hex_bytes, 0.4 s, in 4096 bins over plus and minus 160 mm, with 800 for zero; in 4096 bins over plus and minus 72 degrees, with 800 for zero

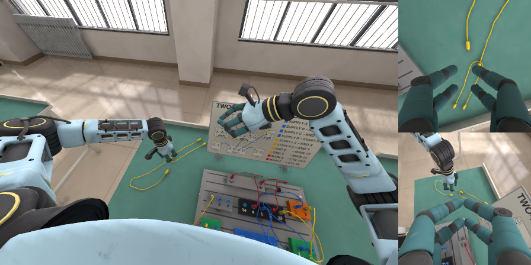R 84 329 279, -64 70 30, 42 0 91, 1, tips 19 -11 129, 19 6 127, -19 7 127, -19 -8 128. L -162 616 304, 0 100 -1, -79 1 62, 22, tips 18 19 131, 19 -19 131, -19 -19 131, -19 19 132. Base. Camera 780, 0 81 59, 100 0 0

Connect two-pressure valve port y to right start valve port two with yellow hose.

7F47FF81480180280CE1480080080080080080080080080080080080089E87FC5D800800800CD8800800800800800800800800800800800800800800800
